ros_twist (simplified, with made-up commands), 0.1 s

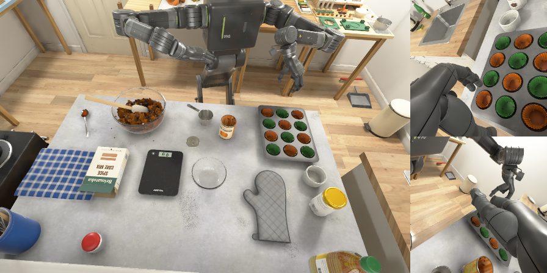R 347 -244 303, -4 26 -97, -15 95 26, 0, tips 64 96 80, 23 81 105, 5 84 111, -13 78 106, -32 68 91. L 413 177 212, 0 0 -100, -87 -50 0, 69, tips 15 -5 124, 24 -89 126, 7 -89 126, -9 -40 66, -21 -39 59. Base. Camera 1085 -398 865, -56 15 -82, 20 98 4

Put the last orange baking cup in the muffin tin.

finished: true
